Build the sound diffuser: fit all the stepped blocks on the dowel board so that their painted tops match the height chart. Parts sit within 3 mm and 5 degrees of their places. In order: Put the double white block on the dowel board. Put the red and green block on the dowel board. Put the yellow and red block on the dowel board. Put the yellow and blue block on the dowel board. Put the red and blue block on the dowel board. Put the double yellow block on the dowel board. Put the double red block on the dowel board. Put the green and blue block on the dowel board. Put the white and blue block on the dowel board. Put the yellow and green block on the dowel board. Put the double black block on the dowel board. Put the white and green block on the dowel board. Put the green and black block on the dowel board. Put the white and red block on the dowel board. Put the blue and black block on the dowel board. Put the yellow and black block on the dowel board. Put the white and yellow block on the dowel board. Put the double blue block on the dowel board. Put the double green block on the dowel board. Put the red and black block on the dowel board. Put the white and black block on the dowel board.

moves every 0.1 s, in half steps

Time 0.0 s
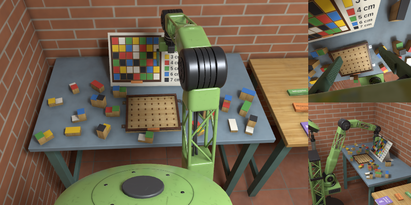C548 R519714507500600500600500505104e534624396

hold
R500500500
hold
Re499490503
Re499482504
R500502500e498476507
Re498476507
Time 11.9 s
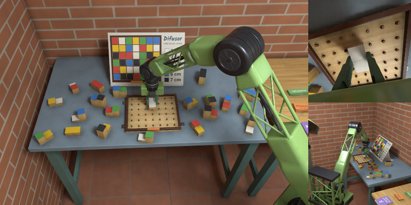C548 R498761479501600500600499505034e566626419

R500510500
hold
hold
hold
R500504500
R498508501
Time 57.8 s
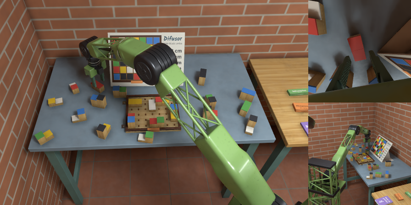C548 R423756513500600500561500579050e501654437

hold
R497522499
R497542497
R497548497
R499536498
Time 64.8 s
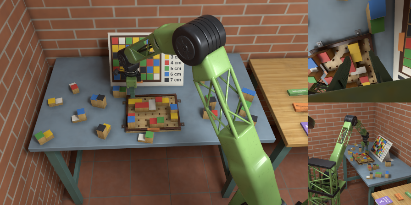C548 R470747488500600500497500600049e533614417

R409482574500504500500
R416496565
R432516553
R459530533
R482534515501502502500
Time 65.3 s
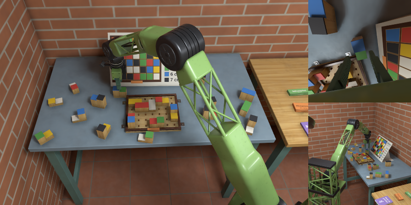C548 R453749502501600500499500600049e521628427

R495520504
hold
hold
hold
R500526500
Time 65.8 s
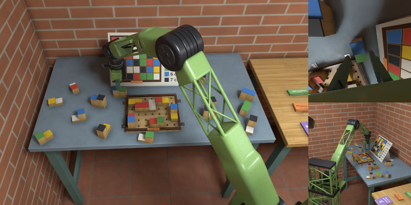C548 R453751502500600500499500600049e520630428

R499550498
R497558499
R500542500500498500500
R500522500
R500510500
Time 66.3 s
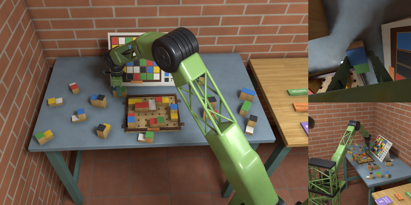C548 R453762502500600500498500600049e517634431

hold
R500500500500500500460
R500500500500500500460
R500498500500500500460
R500498500500500500462
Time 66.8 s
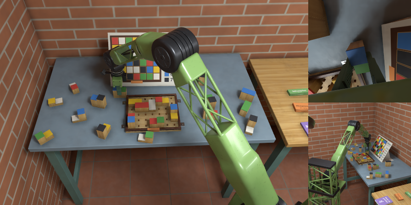C548 R453762502500600500498500600034e517634431

R500500500
hold
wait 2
R500474500
R502448499500498500500
R513426495500486500500
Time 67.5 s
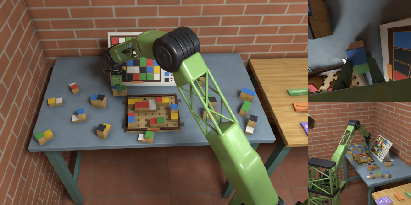C548 R453759502500600500498500600034e519632430

R525426492500468500500
R541444484500446500500
R554474477500430500500
R560488477500424500500
R562484477500422500500
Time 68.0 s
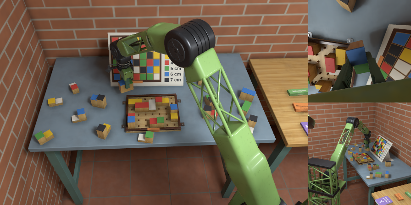C548 R464745497500600500449500586034e529621423

R562480477499422498500
R560480477499422498500
R559486475500422500500
R559496475500422500500
R554506479500428500500
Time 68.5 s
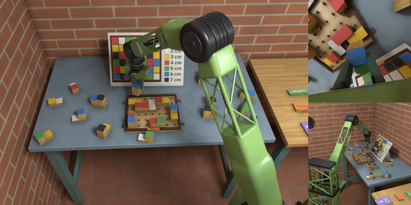C548 R480742491500600500405500530034e539611417

R549512481499436498500
R533522486499454498500
R516530492500476500500
R506526498500492500500
hold
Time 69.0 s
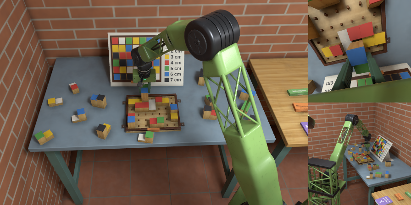C548 R488748488500600500400500495034e542610417

R502500499
hold
hold
R500502500
R500508500
R500512500
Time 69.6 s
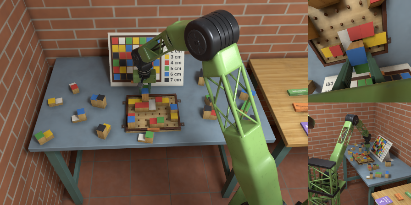C548 R488748488500600500400500495034e542610417

R500512500
R500510500
R502510499
R502510499
R502512499
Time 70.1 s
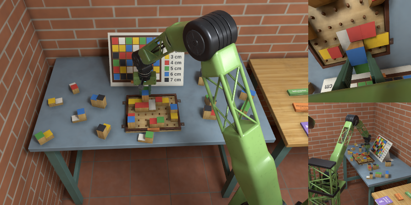C548 R488751488500600500400500495034e541611419

R500512500
R496510501
R494510502
R496510501
R499510498
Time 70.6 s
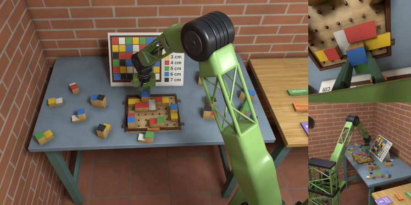C548 R488755488500600500400500495034e539613420

R501510497
R503510497
R503510497
R501510497
R500510500
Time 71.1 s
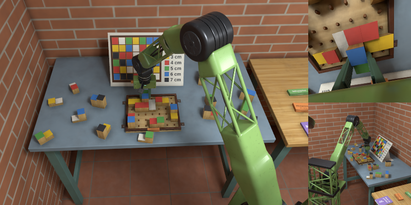C548 R488757487500600500400500495034e539614421

R501510502
R501510502
R500510500
R500506500
hold
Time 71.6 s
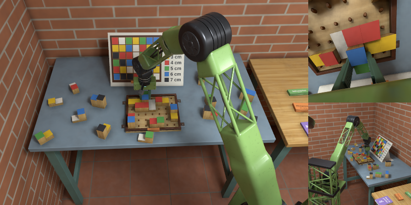C548 R488760487500600500400500495034e538615422

hold
R500502500500500500510
R500502500500500500508
hold
hold
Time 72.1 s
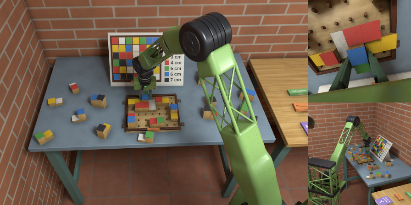C548 R488759487500600500400500495041e538615422

hold
hold
R498480501
R493454498500502500503
R473436490500512500500
R447436480500526500503
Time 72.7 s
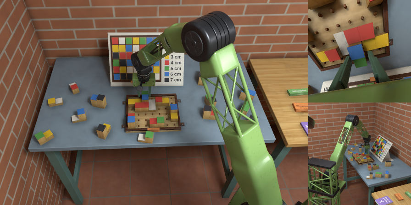C548 R486751487500600500400500499044e539612418

R411458469500540500500
R390480462500552500500
R378498459499556498500
R380498459500558500504
R380498459500558500500
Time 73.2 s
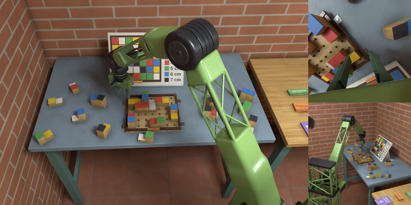C548 R458745477501600500410500544049e525615411

R380500459500558500500
R378502457501556502500
R380500459501556502500
R383500460501556502500
R385506461500554500500
